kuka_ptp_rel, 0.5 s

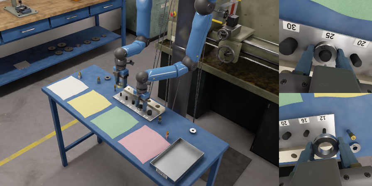R joints -15 -5 112 0 -106 15, 421 -132 102, 0 0 -100, 0 -100 0, 54. L joints -26 1 92 -1 -92 26, 435 55 26, 0 0 -100, 0 -100 0, 49. Torso joints 816. Base. Camera 1488 921 1141, -62 -52 -59, -66 75 3

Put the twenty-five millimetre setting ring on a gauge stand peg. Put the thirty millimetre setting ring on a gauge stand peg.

R: GRIP(44.5)
L: PTP_REL {A1 0.08, A2 0.13, A3 -0.27, A4 0.05, A5 0.07, A6 -0.07}
L: GRIP(60.1)
